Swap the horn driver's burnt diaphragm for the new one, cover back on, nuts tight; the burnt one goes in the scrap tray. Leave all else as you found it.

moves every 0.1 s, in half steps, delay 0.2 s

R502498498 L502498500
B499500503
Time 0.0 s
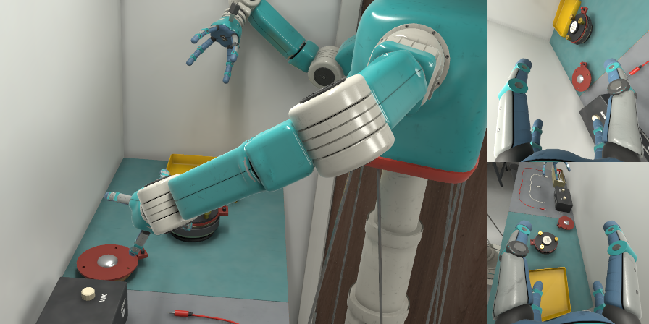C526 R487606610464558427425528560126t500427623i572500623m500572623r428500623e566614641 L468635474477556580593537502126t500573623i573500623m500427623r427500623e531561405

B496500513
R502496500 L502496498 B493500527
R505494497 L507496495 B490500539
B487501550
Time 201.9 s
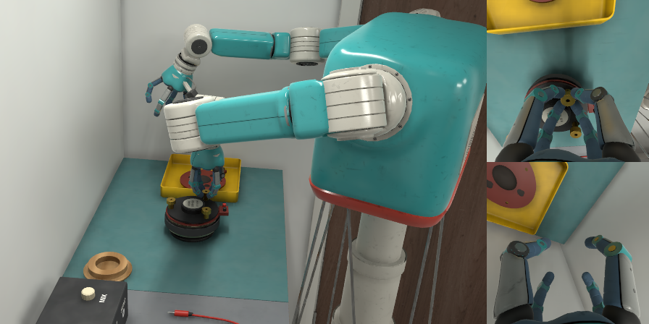C526 R456648630459591508412458523070t500459623i542500623m500542623r459500623e550599635 L488677572500600500585500553017t500515622i515500623m500485623r485500623e484603503

L504500499500612500500
L504498499500612502500
L504500499500610500500
L504500499500612500500
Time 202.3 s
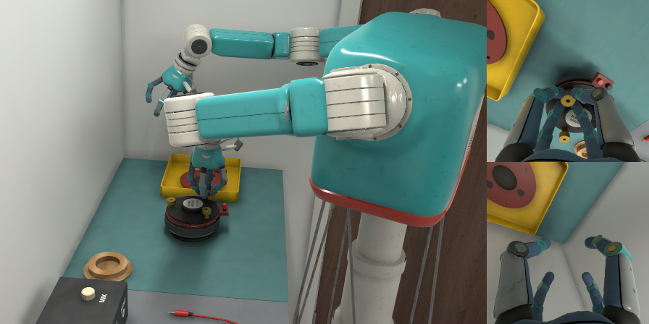C526 R456648630459591508412458523070t500459623i542500623m500542623r459500623e550599635 L488677572500600500596500471017t500515622i515500623m500485623r485500623e484601503

L506498499502612500500
L504500499502606500500
L504500499500566500500i490501496m500512494r512501495
hold
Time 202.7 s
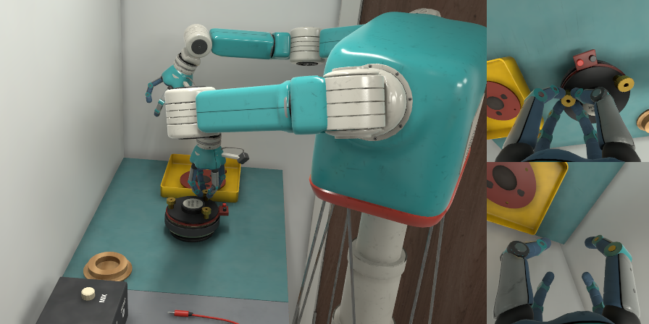C526 R456648630459591508412458523070t500459623i542500623m500542623r459500623e550599635 L488677572500600500542500409017t500515622i514500622m500485623r484500623e483599504

hold
L504500499500500500500
Lt500495498i492501497m500509496r509501496
Lt500498499i497500499m500503499r503500499
L502500498500490500500t500501500i501500500m500499500r499500500
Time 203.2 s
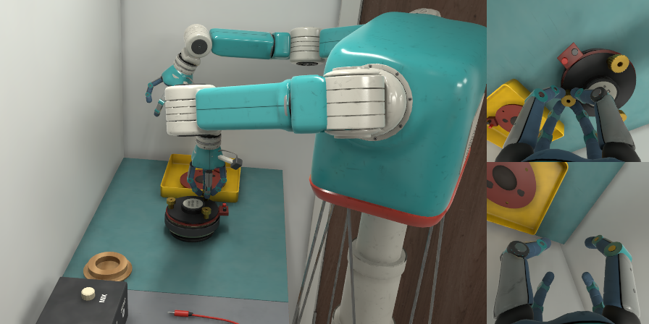C526 R456648630459591508412458523070t500459623i542500623m500542623r459500623e550599635 L488677572500600500513500401017t500515622i514500623m500485623r484500623e483598505

L502498498500450500500t500502500i502500500m500498500r498500500
L502498498500408500500t500503500i504500500m500497500r497500500
L502496498500390500500t500504500i504500500m500496500r496500500e501516494
L502494498500388500500t500502500
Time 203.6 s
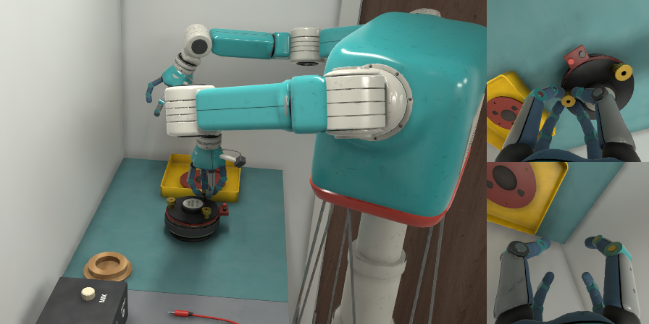C526 R456648630459591508412458523070t500459623i542500623m500542623r459500623e550599635 L488677572500600500538500407021t500517622i516500623m500483624r482500624e483598505

L500494498500388500500t500501500r498500500
L500496500500388498500
L502498500500388498500t500501500i502500500m500498500r499500500
L502498500498388500500i502500500
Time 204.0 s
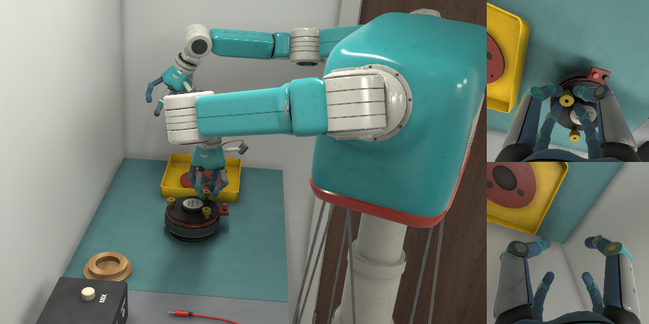C526 R456647630459591508412458523070t500459623i542500623m500542623r459500623e550599635 L488677571500600500595500468027t500520623i519500623m500480624r479500624e483601503

L502496498498388500500t500502501i502500500
L500496500500388500500
L500496498500388500500m500500499r500500499e506520493
L502498498500388500500
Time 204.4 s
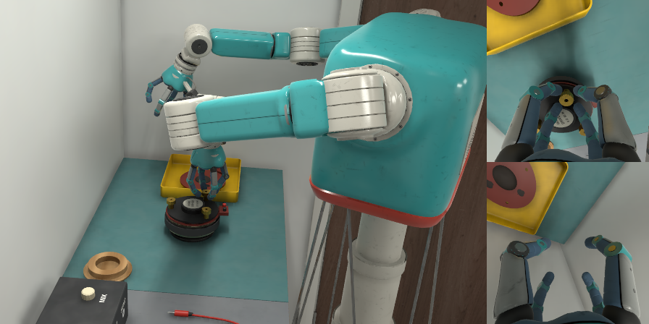C526 R456647630459591508412458523070t500459623i542500623m500542623r459500623e550599635 L488677572500600500587500550030t500521623i521500623m500478624r478500624e484603503

L502498500500388500500
R502498500 L502498500500388500500
L502496500500388500500
L502496498498388500500
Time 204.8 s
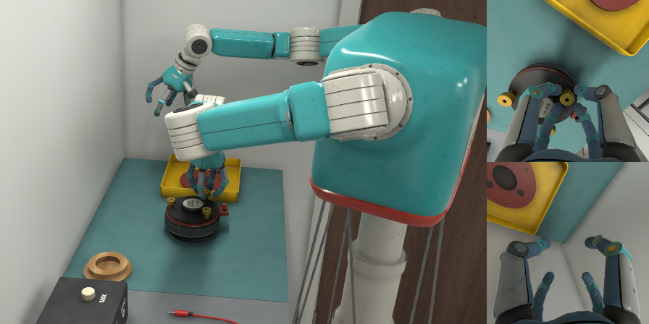C526 R456647630459591508412458523070t500459623i542500623m500542623r459500623e550599635 L488677572500600500519500598030t500522623i521500623m500478623r478500623e485607502

L502496498498388500500
L502498498500388500500
L502498498500388500500e511526494
L500496500500388500500
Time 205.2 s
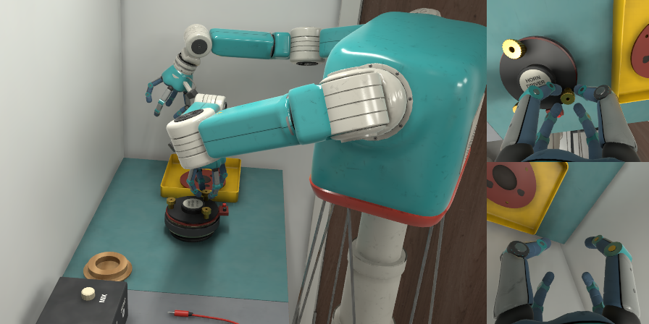C526 R456648630459591508412458523070t500459623i542500623m500542623r459500623e550599635 L488677572500600500439500579030t500522623i521500623m500478623r478500623e487610501

L500498500500388500500
L502498500500388500500
L502498498500390500500
L502500498500388498500
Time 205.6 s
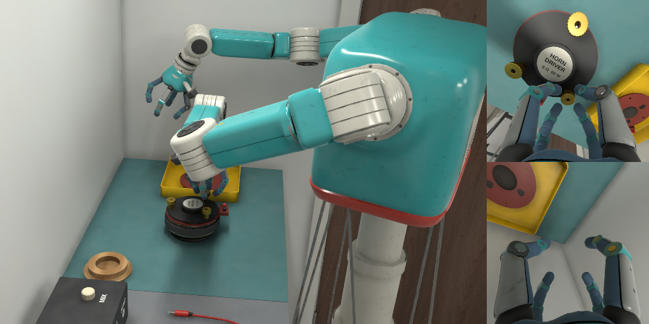C526 R456648630459591508412458523070t500459623i542500623m500542623r459500623e550599635 L488677572500600500400500506030t500522623i521500623m500478623r478500623e489615500

L500500498500388498500
L500500500498396500500t500495500i496500500m500503501r503500501e522526501
L502500500498436500500t500494500i495500500m500504501r504500501
Lt500494500i495500500m500505500r505500500
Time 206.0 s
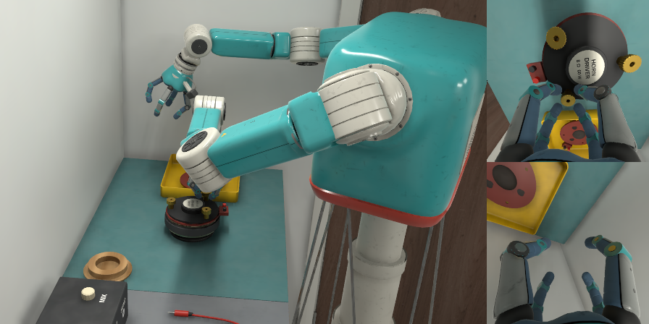C526 R456648630459591508412458523070t500459623i542500623m500542623r459500623e550599635 L488678571500600500423500436030t500522623i521500623m500478623r478500623e492620499

Lt500494500i494500500m500506500r506500500
Lt500499500i495500500m500506500r506500500
Lt500500499i497500500m500506500r506500500
Lt500495498i496500498m500504498r504500498
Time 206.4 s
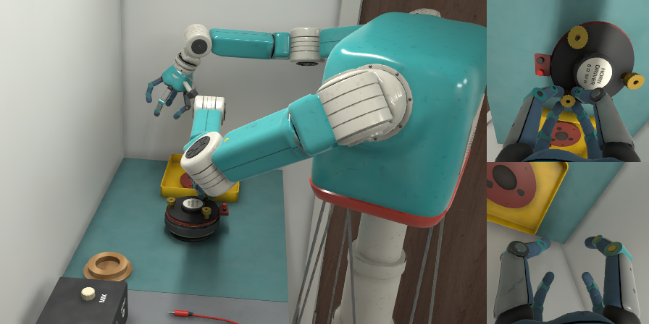C526 R456647630459591508412458523070t500459623i542500623m500542623r459500623e550599635 L488678571500600500444500417019t500516624i516500624m500483624r483500624e494622500

L502498498500508500500t500490496i490500495m500509495r509500495
L502498498502546500500t500489495i488500493m500510493r511500493
L502496500502590502500i489500494m500511494
L502496500500608502500t500491496
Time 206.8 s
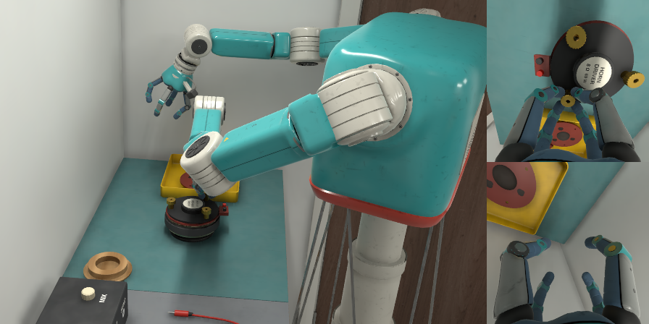C526 R456648630459591508412458523070t500459623i542500623m500542623r459500623e550599635 L488678571500600500438500422017t500515624i515500623m500484624r484500624e494622500

L504496501500612500500
L504496501502612500500
L504496499502612500500
L504496499500612500500t500489495i487500494m500513494r512500494
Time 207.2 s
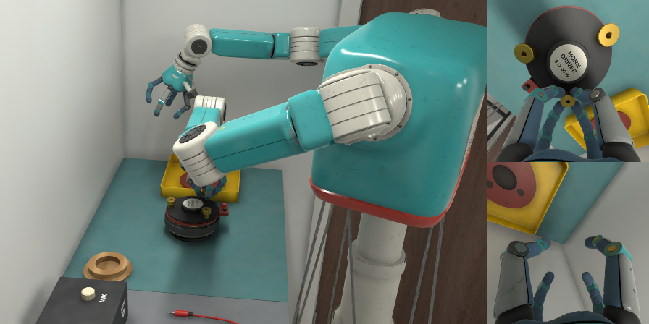C526 R456648630459591508412458523070t500459623i542500623m500542623r459500623e550599635 L488678572500600500400500491017t500515624i515500623m500485623r485500623e490617500

L504496499500612500500r513501493
L504496499500612500500t500488494i485501493m500514493r515501493
L504496499502612500500e493486503
L504496499502612500500i485501492r514501493
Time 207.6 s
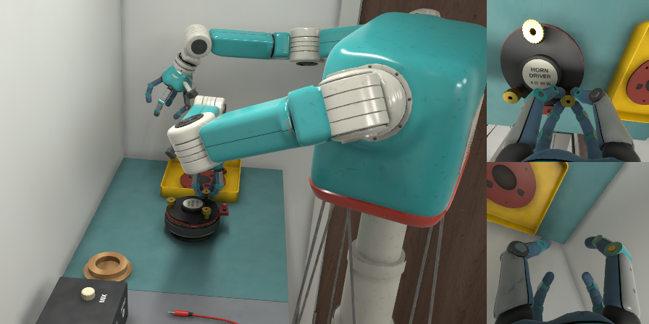C526 R456648630459591508412458523070t500459623i542500623m500542623r459500623e550599635 L488678572500600500428500569017t500515624i515500623m500485623r485500623e487612501

L504496499500614500500i485501492r514501493
L504496499500612500500
L504496499502612500500
L504496499502614500500
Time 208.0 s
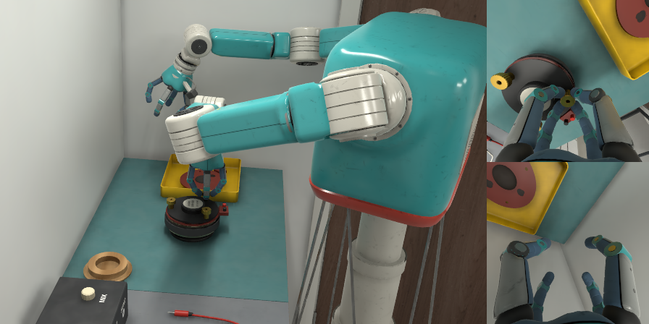C526 R456648630459591508412458523070t500459623i542500623m500542623r459500623e550599635 L488678572500600500504500600016t500515624i515500623m500485623r485500623e486608501

L504496499500612502500
L504498499500612502500
L504496499500612500500e498492500
L504496499500612500500
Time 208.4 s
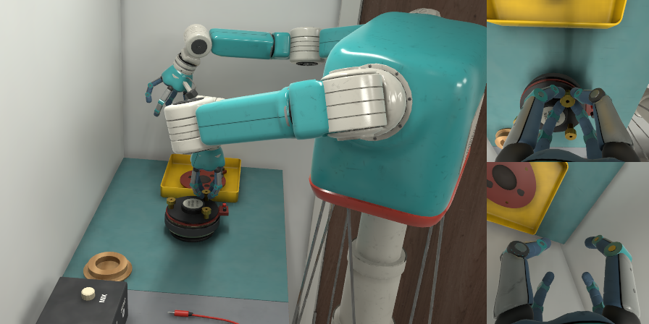C526 R456648630459591508412458523070t500459623i542500623m500542623r459500623e550599635 L488678572500600500578500562016t500514623i515500623m500485623r485500623e484604503

L504498499500612500500
L504496499500612500500
L502496498500614500500i485501492m501515492r514501492
L502498498502612500500
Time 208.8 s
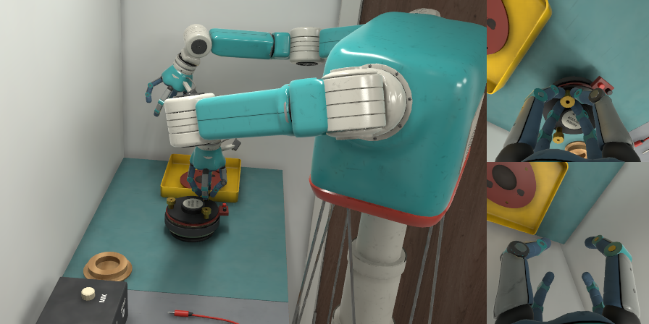C526 R456648630459591508412458523070t500459623i542500623m500542623r459500623e550599635 L488678572500600500598500482016t500514623i515500623m500484623r485500623e484602503

L504498499502612500500
L504496499500612500500t500492496i490501495m501511495r510501495
L504496499500604500500t500493497i492501496m501509496r508501496
L504498499500564500500t500498499i497500499m500503499r503500499
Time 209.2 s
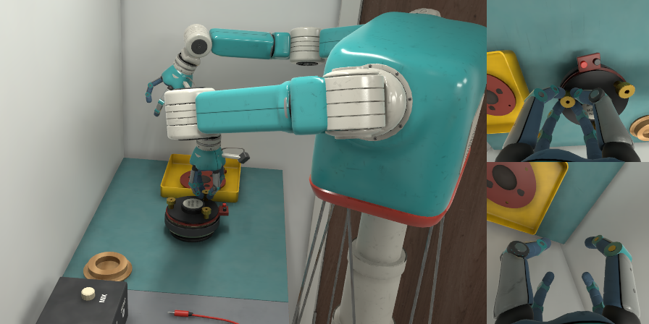C526 R456648630459591508412458523070t500459623i542500623m500542623r459500623e550599635 L488678572500600500551500414016t500514623i515500623m500484623r485500623e483599504

L504496499500514500500t500501500i501500500m500499500r500500499
L504496499500456500500t500502500i502500500m500498500r499500500
L502494498500410500500t500503500i504500500m500497500r498500500
L502494498500390500500t500504500i505500500m500496500r497500500e501514494
